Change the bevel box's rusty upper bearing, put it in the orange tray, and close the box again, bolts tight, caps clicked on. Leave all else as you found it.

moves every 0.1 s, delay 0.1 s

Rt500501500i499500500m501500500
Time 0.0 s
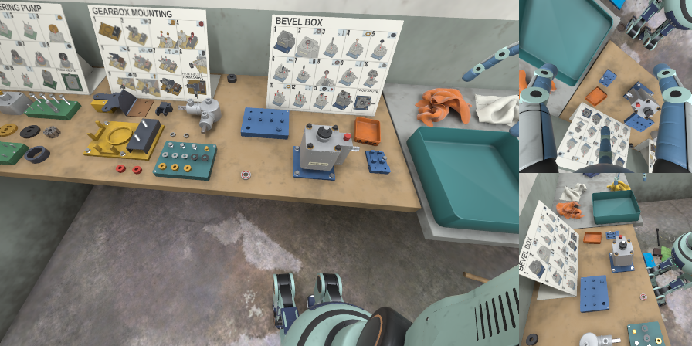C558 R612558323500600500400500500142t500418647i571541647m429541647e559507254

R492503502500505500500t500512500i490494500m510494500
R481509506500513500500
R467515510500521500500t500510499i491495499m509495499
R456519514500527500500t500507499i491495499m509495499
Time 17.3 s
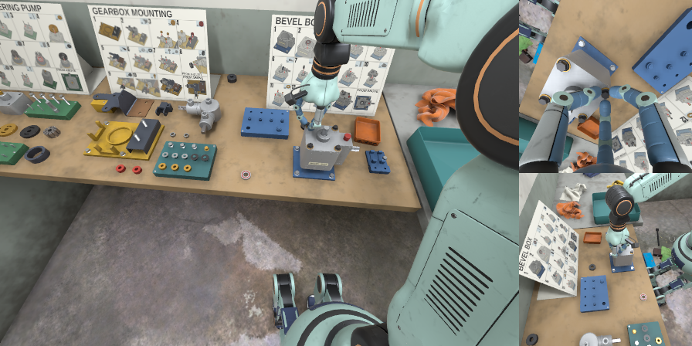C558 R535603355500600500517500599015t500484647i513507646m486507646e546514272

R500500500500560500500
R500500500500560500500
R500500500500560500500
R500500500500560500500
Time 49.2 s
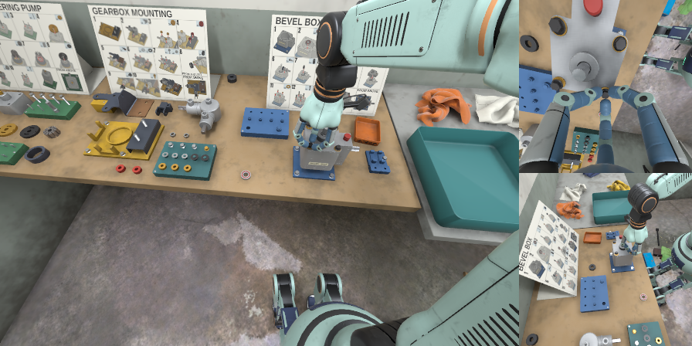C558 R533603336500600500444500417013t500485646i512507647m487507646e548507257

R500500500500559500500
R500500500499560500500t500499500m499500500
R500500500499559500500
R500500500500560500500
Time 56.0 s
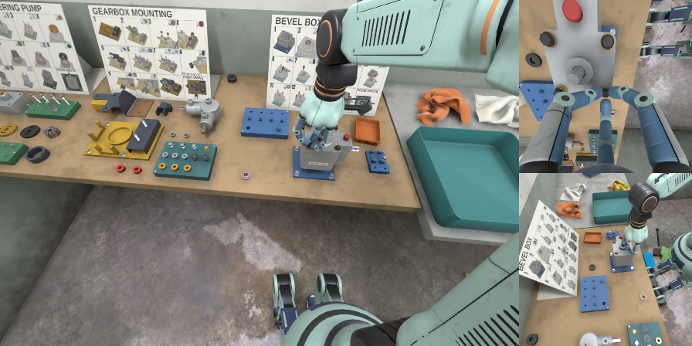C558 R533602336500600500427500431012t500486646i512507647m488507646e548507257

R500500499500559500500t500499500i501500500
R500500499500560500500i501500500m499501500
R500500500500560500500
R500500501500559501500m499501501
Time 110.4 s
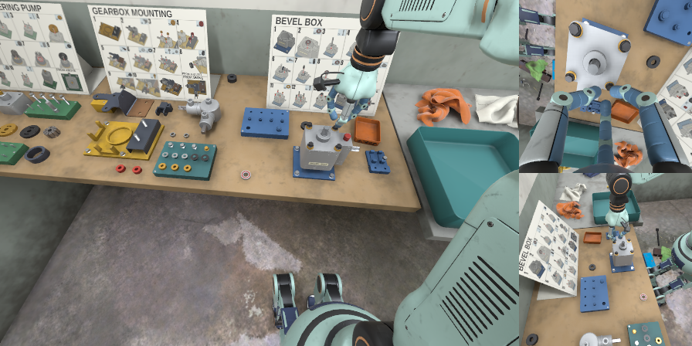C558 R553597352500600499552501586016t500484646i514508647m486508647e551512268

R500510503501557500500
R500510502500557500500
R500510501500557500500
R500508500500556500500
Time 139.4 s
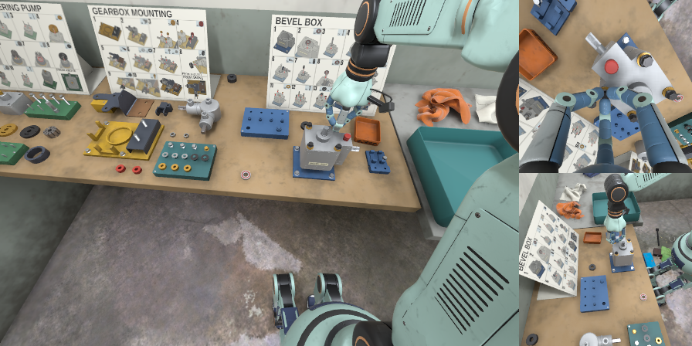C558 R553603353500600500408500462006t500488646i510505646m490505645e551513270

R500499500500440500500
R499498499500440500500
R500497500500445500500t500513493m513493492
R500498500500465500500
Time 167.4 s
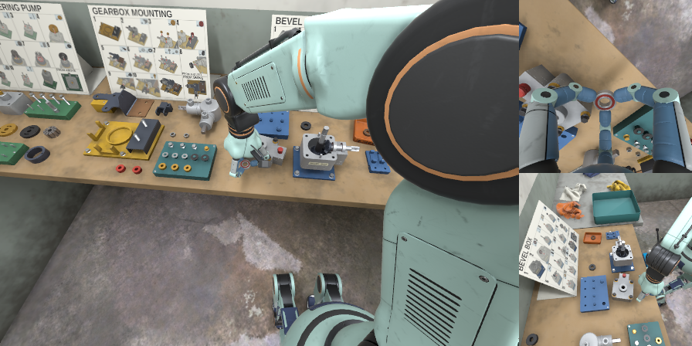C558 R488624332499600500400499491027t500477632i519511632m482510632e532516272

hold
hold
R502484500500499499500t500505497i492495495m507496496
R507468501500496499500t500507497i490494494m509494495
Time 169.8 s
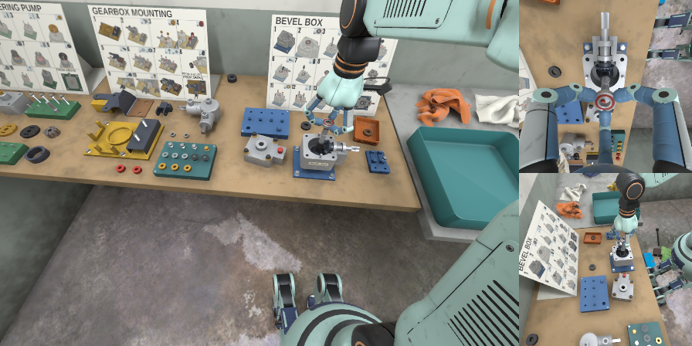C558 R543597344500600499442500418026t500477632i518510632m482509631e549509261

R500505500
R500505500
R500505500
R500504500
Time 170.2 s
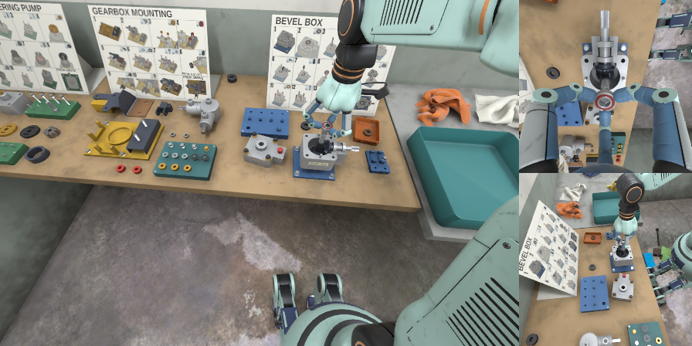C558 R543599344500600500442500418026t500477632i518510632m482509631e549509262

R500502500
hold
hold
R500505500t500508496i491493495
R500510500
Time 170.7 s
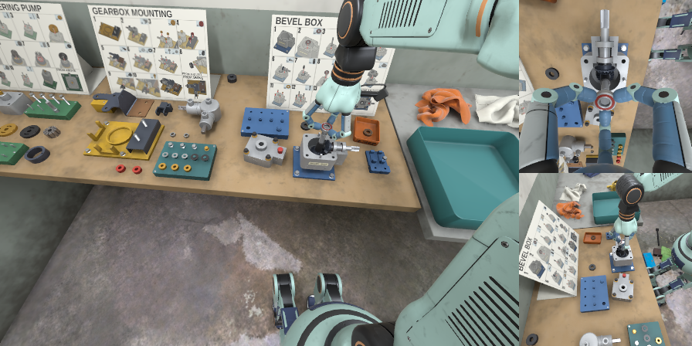C558 R543600344500600500442500418026t500477632i518510632m482509631e549509262

R500513500
R500515500
R500515500
R500514500
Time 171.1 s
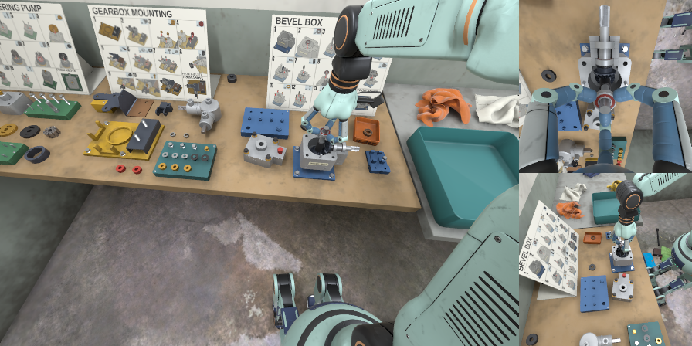C558 R543606344500600499442500418026t500478632i519509632m483510631e549510264

R500512500
R500511500
R500508500i490493494m507494496
R500505500
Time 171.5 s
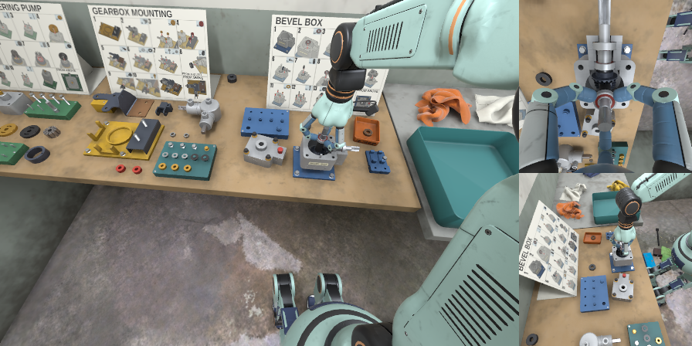C558 R543611344500600500442500418026t500478632i519509632m483510631e549511266

R500502500
R500501500
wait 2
Rt500505499i493495497m506496499
Rt500494508i505502509m494504510
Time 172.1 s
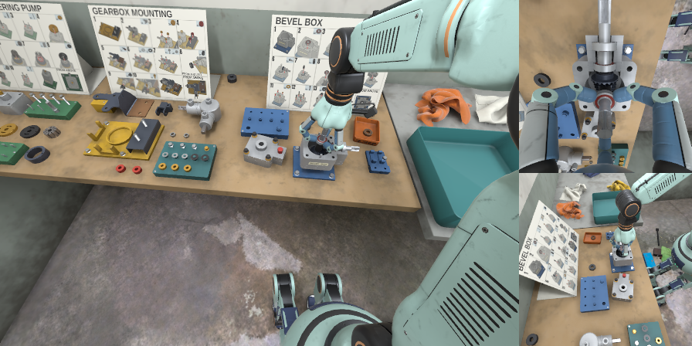C558 R543612344500600500442500418026t500477632i519509632m482509632e549511266

Rt500467517i528516518m471517518
Rt500451515i542525515m456527514
Rt500455505i540525505m457526504
hold
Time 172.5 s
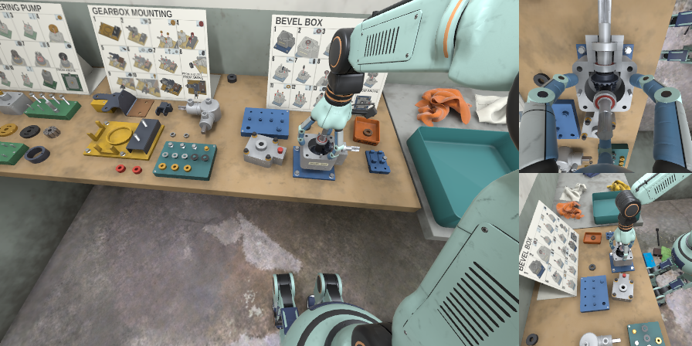C558 R543612344500600500442500418118t500431650i557532650m442534650e549511266

Rt500487497i514509496m487507496
Rm495503498
Rt500496499
hold
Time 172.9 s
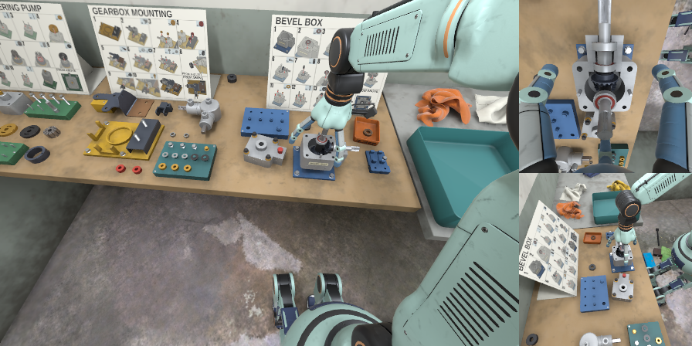C558 R543612344500600500442500418142t500418647i570540647m429541647e549511266

R500492500t500508500i495497500m510495500
R500479500t500510500i495497500
R499466500500501500500t500505500i496498500m503498500
R498455500500503500500t500502500i496498500m501499500
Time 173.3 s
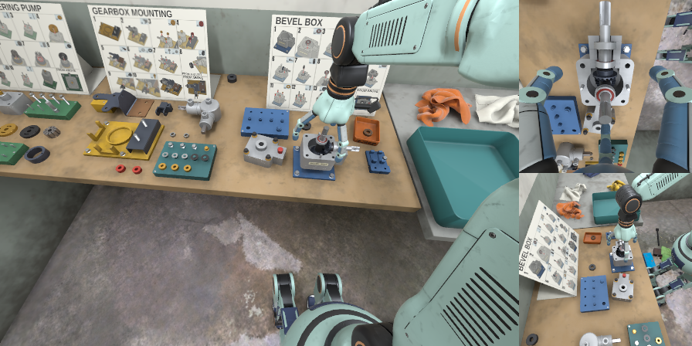C558 R542604344500600500442500419131t500426647i565538647m438536647e549510263

R490458502500506500500t500501500i496498500m501499500
R477472506500510500500t500502500
R462487510500513500500t500502501i495497501m504498501
R449498514500514501500t500512502i483490502m516491502
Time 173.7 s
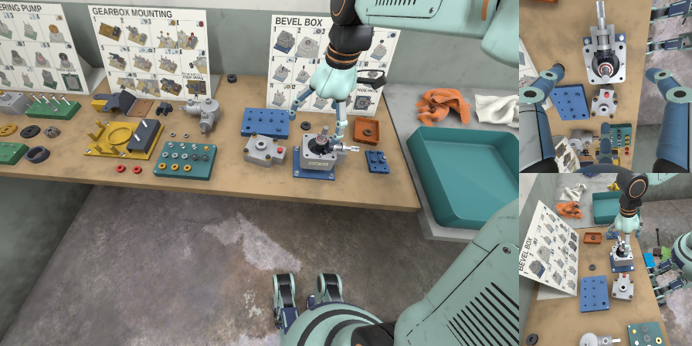C558 R533591347501600501431501428126t500428647i561535647m439535647e547510263

R445510515499514501500t500503501i495497501m504497501
R448524514500514500500t500498499i505503499m495503499
R453535513500514501500i510506498m491505498
R460540511500514501500
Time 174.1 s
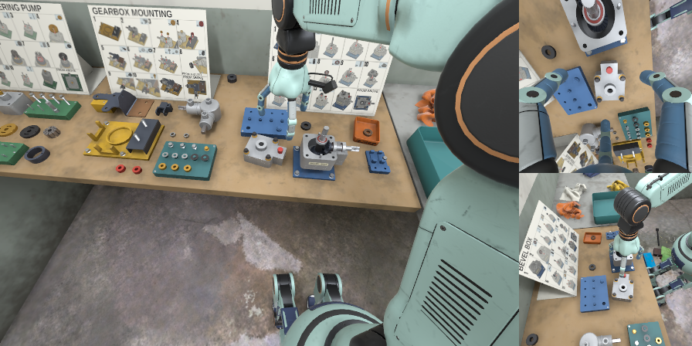C558 R511600353501600500417500444121t500430647i559534647m441534648e539516273

R470540508501512501500t500499499
R484534505501510501500
R494522502501507501500
R499510500
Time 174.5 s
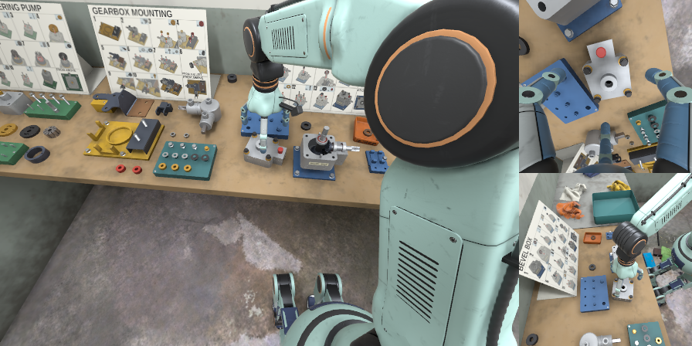C558 R502614355500600500409500457125t500429647i561535646m439535647e534521280

hold
R500500500
hold
R500507501
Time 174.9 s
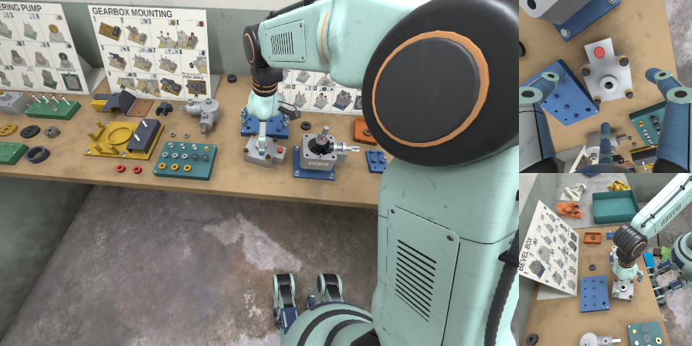C558 R502614355500600500409500458125t500429646i561536646m439535647e534521280

R500518501
R500529500
R500537500
R500536500
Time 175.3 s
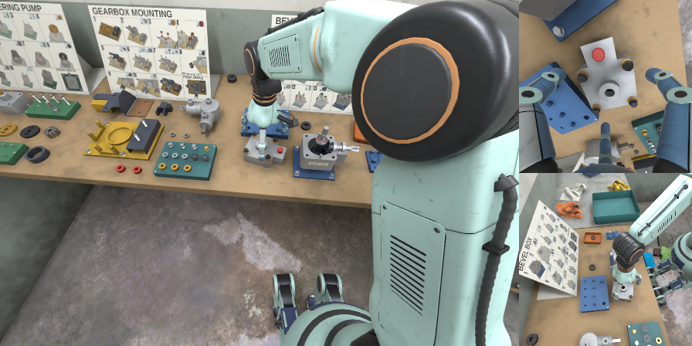C558 R502626355500600500409500458125t500429646i561536646m439535647e533524284

R500526500500500500500
R500515500
hold
hold
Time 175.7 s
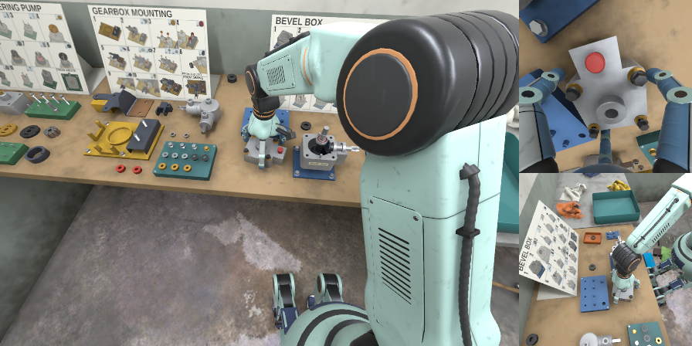C558 R502633355500600500409500458125t500429646i561536646m439535647e532526286

hold
Rt500514500i489494500m510494500
hold
Ri490494500m510495500
Rt500494500i499499500m500501500
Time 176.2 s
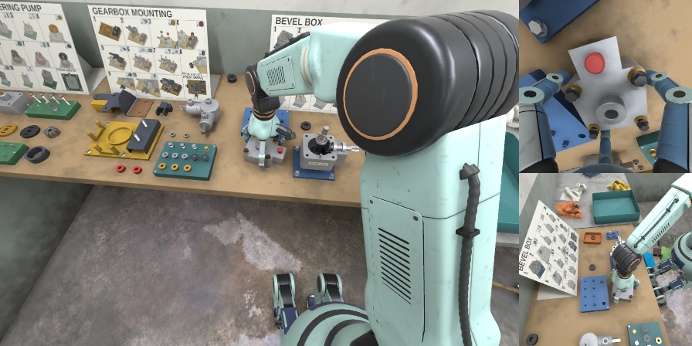C558 R502633355500600500409500458107t500439646i554532646m446531647e532526286

R500500500t500507501i483489500m516491500
Rt500523500i466480496m533481496
Rt500534496i454473488m546474488
hold
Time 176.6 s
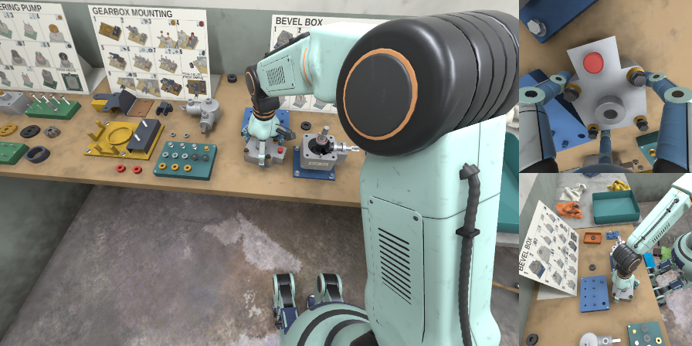C558 R502633355500600500409500458104t500439647i552530647m449530647e532526286

R501499501m544474488
R501496500
R501491500
R500485500
R500478500
R500469500
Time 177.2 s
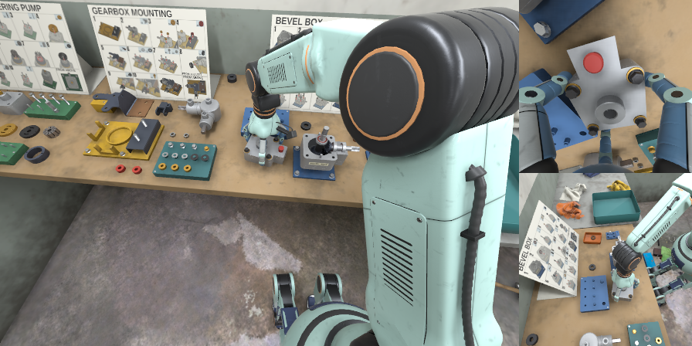C558 R502630355500600500409500458103t500439647i551530647m449530647e533525284

R500472500
R500484500
hold
R500498500
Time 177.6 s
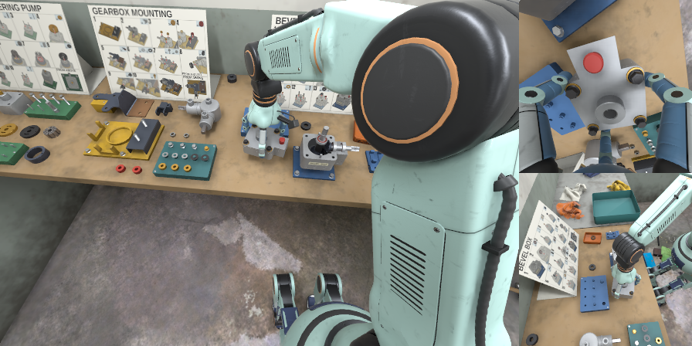C558 R502622355500600500409500458103t500439647i551530647m449530647e534523282

hold
hold
R500483499
R500467499
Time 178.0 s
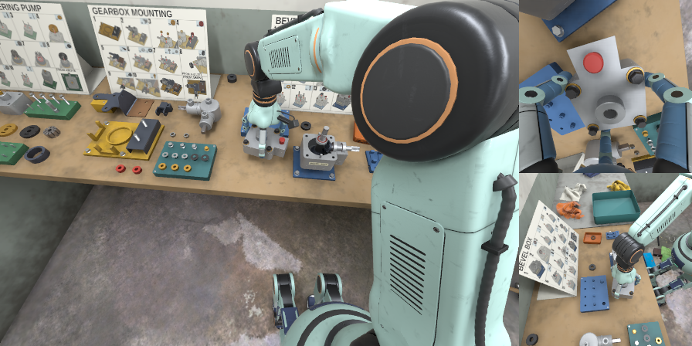C558 R502620355500600500409500458103t500439647i551530647m449530647e534522281

R501454499500499500500
R505449499499498500500
R514449497499496500500
R524453494500494500500
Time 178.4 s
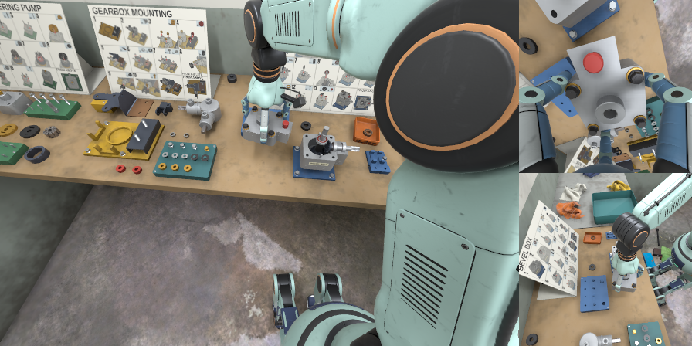C558 R503603355500600500410500456103t500439647i551530647m449530647e536519277

R532458492500493500500
R537465491500493500500
R543476490500493500500
R548486489500493499500
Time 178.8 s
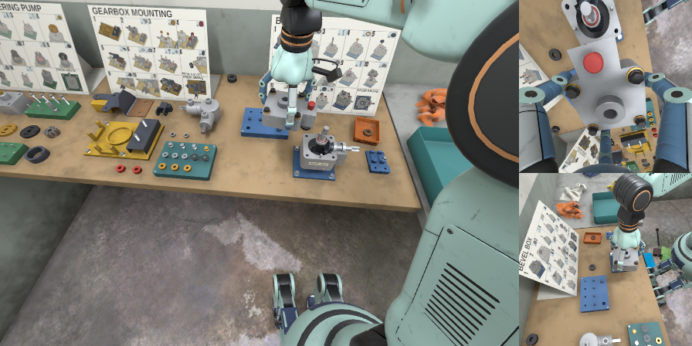C558 R521586351499600500416500446103t500439647i551530647m449530647e544512267

R550493489500493499500
R548498489500494500500
R540502490500495500500
R528505493500496499500
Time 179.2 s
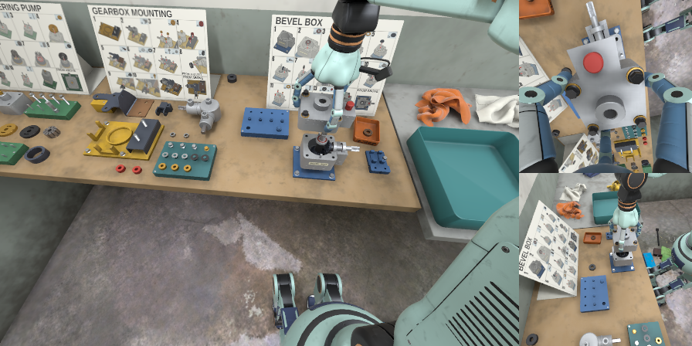C558 R541586346498600501422499438103t500439647i551530647m449530647e549509260

R514503497
R504500499499499499500
hold
hold
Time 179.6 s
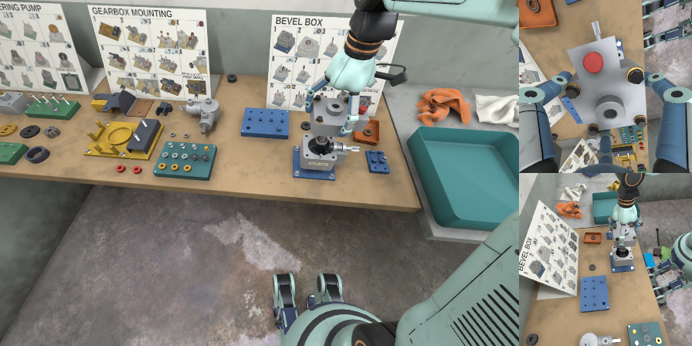C558 R544587346499600500423500436103t500439647i551530647m449530647e550508260

hold
R500503499
R500510499
R500516500
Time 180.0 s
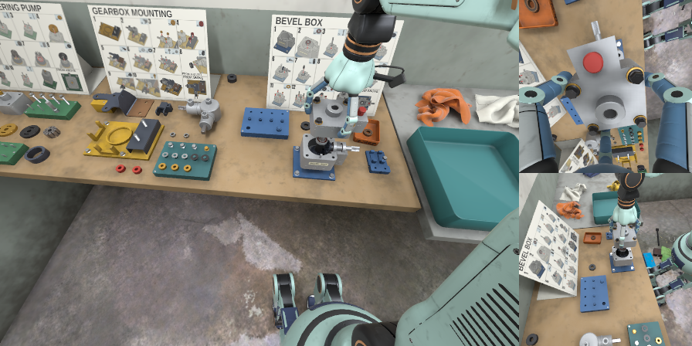C558 R544590346499600500423500436103t500439647i551530647m449530647e550509260

R500518500
R500516500
R500512499
R500508499
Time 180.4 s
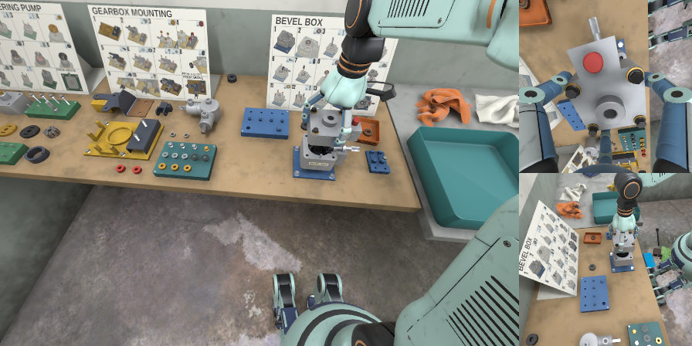C558 R544598346499600500423500436103t500439647i551530647m449530647e550509262

R500506500i457473488
R500505500
R500505499
R500503499
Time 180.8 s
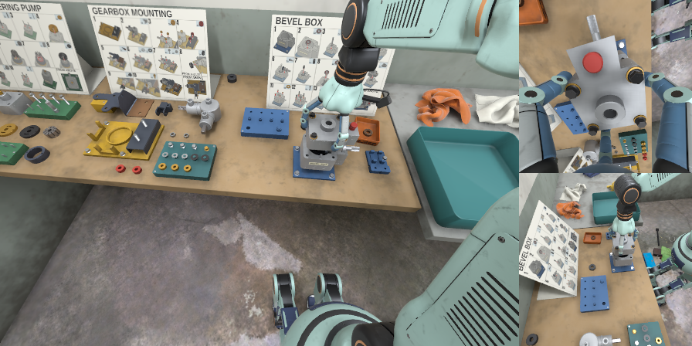C558 R544602346499600500423500436103t500439647i552529647m449530647e549510263

hold
hold
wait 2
R499501500
R499506500500501500500
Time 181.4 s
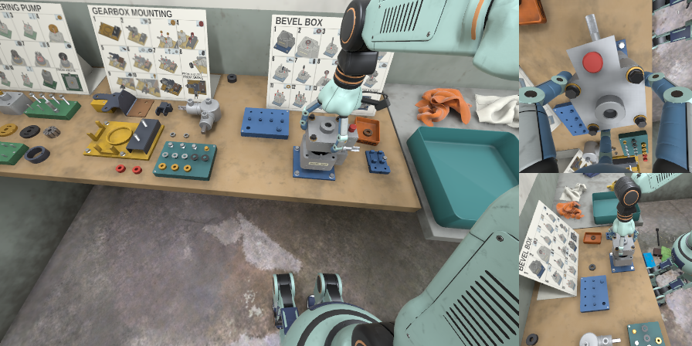C558 R544603346499600500423500436103t500439647i552529647m449530647e549510263

R500508500
R500506499
R500505499
R500504500i456474488m542474488
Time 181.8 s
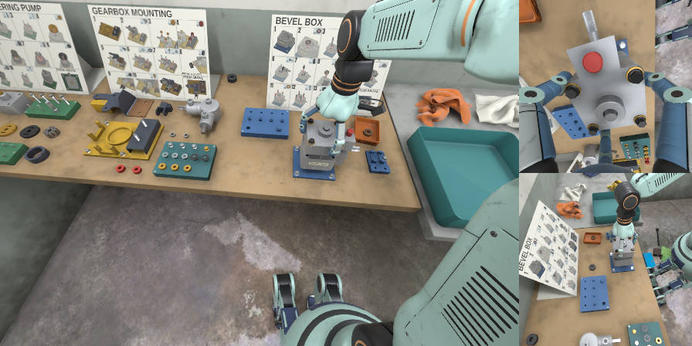C558 R544607346499600500422500437103t500439647i552529647m449530647e549511265

R500503500
R500502500
R500503499
R500503499
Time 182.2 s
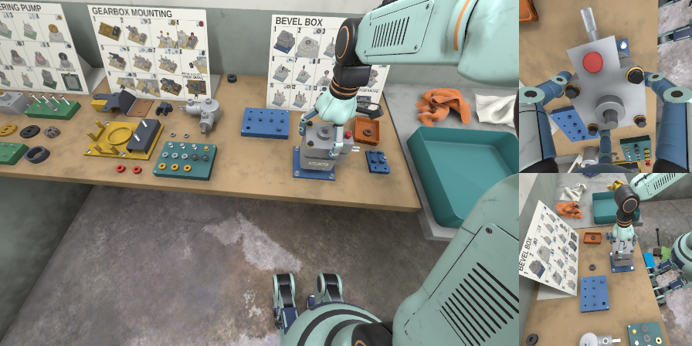C558 R544610346499600500422500437103t500439647i551529647m449529647e549511266

R500503500
R500502500
hold
hold
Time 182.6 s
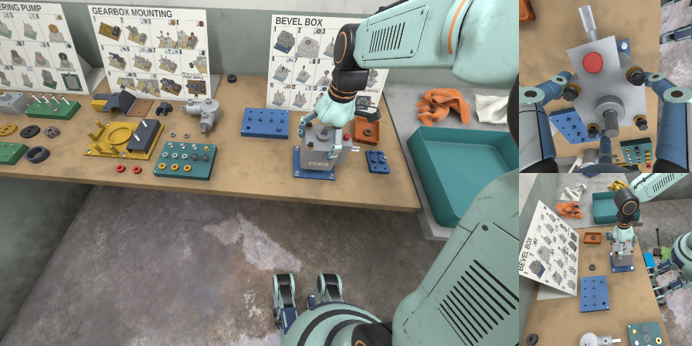C558 R544611346500600500422500437104t500438647i552530647m449529647e549511267

R500501500t500525499i466479494m533480494
R500500499t500509500i488493500m512493500
R500498499t500499500i501500500m499500500
R500496500t500497500i503502500m498502500
R500489500501500500500t500496500i504503500m496503500
R500481499t500492500i508505500m492505500
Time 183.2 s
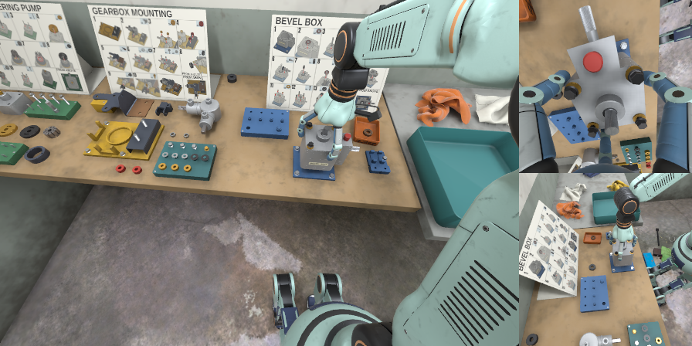C558 R544609346500600501422500437111t500435647i555531647m446531647e549511265

R500473499t500495500i506503500m494504500
R500467500t500498500i503502500m497502500
R500466500t500501500
R500471500
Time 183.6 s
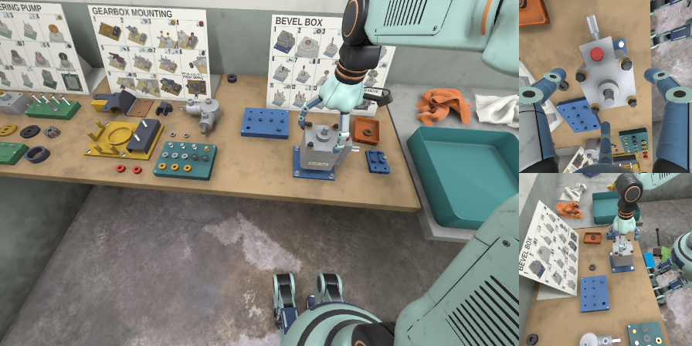C558 R544596346500600501422500437122t500430647i560535647m440535647e550509261

R500483500
R500495500
hold
hold
R501500501500498500500t500506500i496497500m504498500
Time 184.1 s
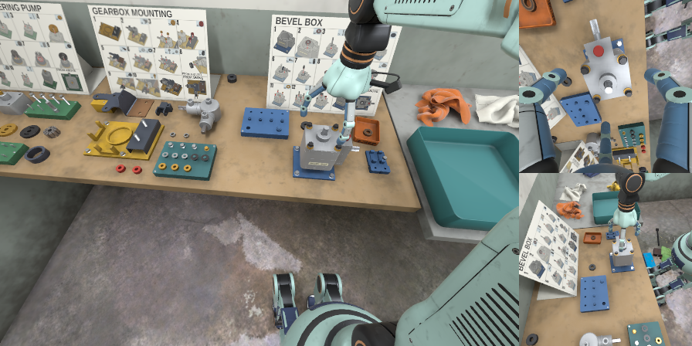C558 R544591346500600501422500437122t500430647i560535647m440535647e550509260

R503500502500496500500t500512500i490494500m509495500
R504501503500494500500t500511500i490494500m509495500
R504500504500492500500t500507500i490494500m509495500
R504500504500492500500t500504500i490494500m509495500
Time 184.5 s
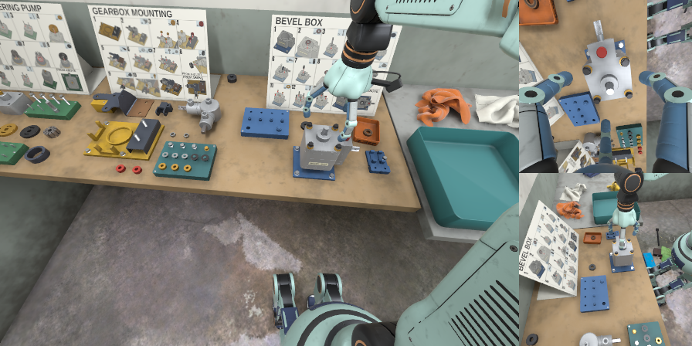C558 R545592347499600501427500431101t500442647i551529647m449530647e550509261

R505500504500492499500t500504500i490494500m509494500
R506500504500492499500t500506500i490494500m509494500
R506500505500493500500t500508500i490494500m510494500
R506500505500493500500t500508500i489494500m510494500
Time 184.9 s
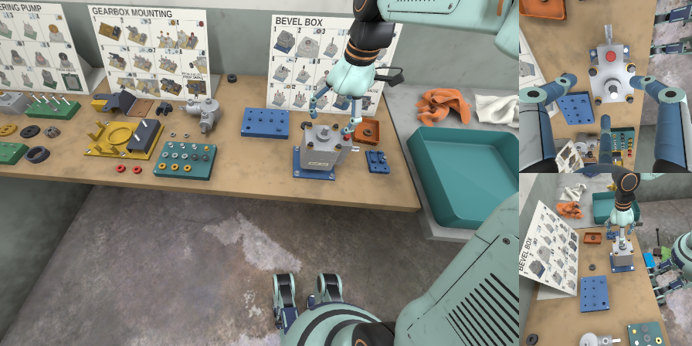C558 R548592348500600501436501423079t500448647i539522647m460523647e550510263

R506500505500492500500t500511500i489494500m511494500
R506500505500492500500t500512500i489494500m511494500
R506500505500492500500t500512500i489494500m512493500
R505500504500492500500t500513500i489494500m512493500
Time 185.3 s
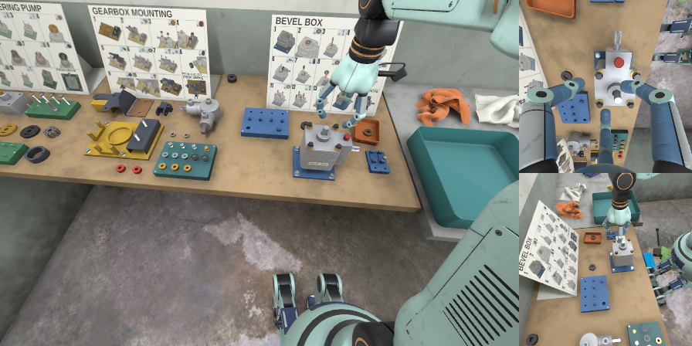C558 R550592351500600501445500416051t500462647i526515647m472516647e551511265

R504500503500492500500t500513499i490494499m512493499
R504501503500492500500t500513499i495497499m506496499
R504501503500492499500t500512500i496498500m505497500
R503501503500493499500t500503499i493496497m507496497
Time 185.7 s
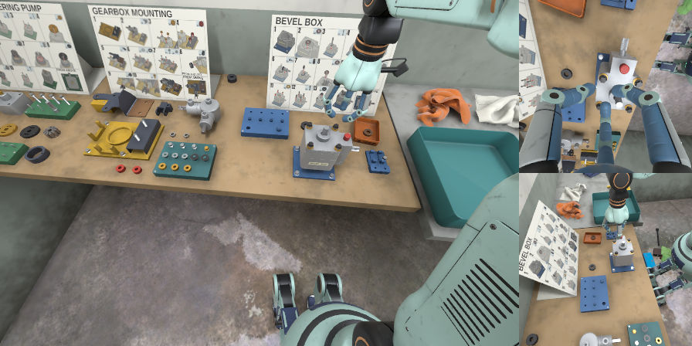C558 R552592352500600500456500410023t500478646i516509646m484509647e551511266

R502502502500493500500t500503500i498499500m502499500
R502503501500492500500t500505498i495497497m506497497
R501503501500492500500t500512495i488493493m513493493
R500504501500492500500t500501500i499499500m502499500
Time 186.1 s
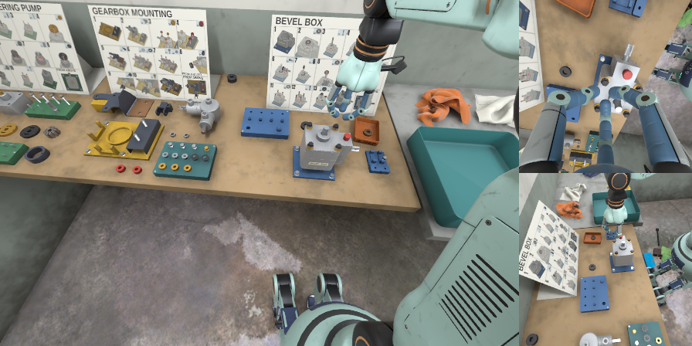C558 R553593353500600500467500406010t500485645i511506644m490506645e551512267

R500505501500492500500t500504499i494497498m505497497
R500506500500493500500t500495504i507505504m493505504
R500507500500494500500t500497502i506504503
R500507500500496500500t500496502
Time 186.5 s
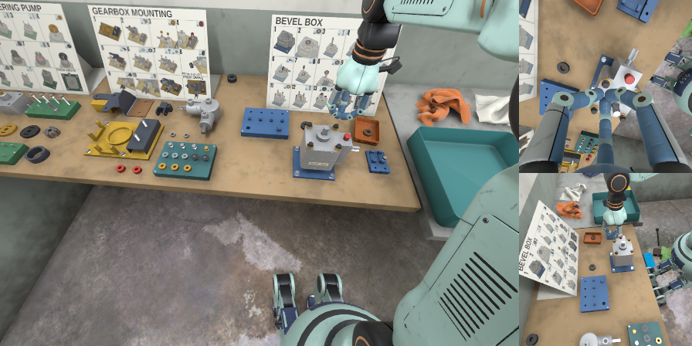C558 R553595353500600500478500403007t500486646i509505645m491505645e551512268

R500508500500498500500m497502501
R500508500
R500508500
R500512500
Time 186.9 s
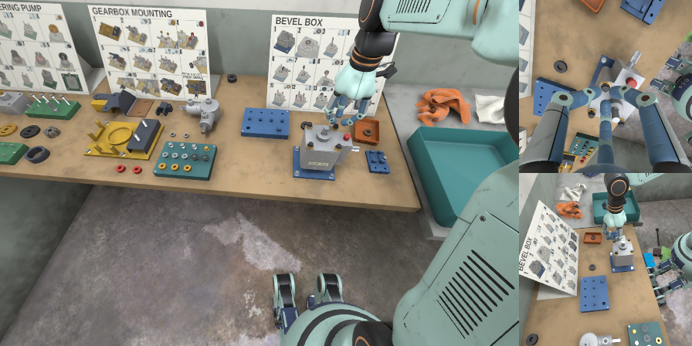C558 R553598353500600500481500402015t500484647i513508646m487508647e551513269

R500515500
R500510500
hold
hold
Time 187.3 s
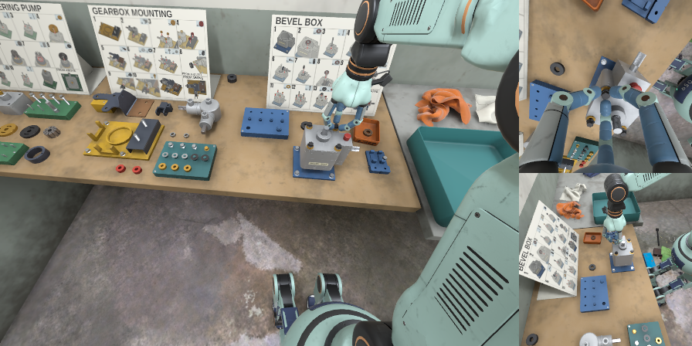C558 R553603353500600500480500402015t500484647i513508646m486508647e551513270

R500500500500501500500t500505500i496498500m504497500
R500500500500502500500
R500500500500502500500t500505500i496498500m505497500
R500500500500506500500t500501500i499500500m501499500
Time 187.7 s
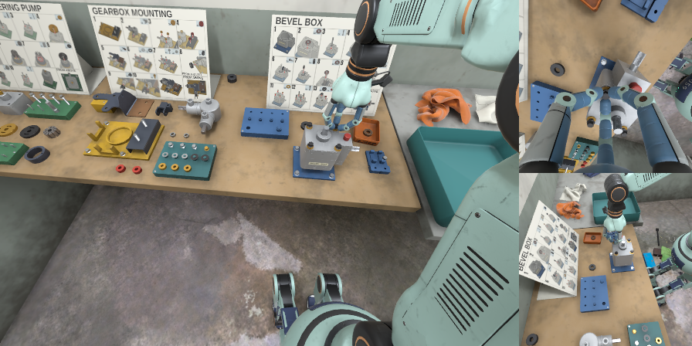C558 R553603353500600500478500402009t500487647i511507647m489506647e551513270

R500501500500526500500t500505497i493496496m507496496
R500501500500547500500t500510494i487493492m513492491
R500500500500557500500t500514492i483491489m517490488
R501500500500559500500t500513493i484491490m516491490
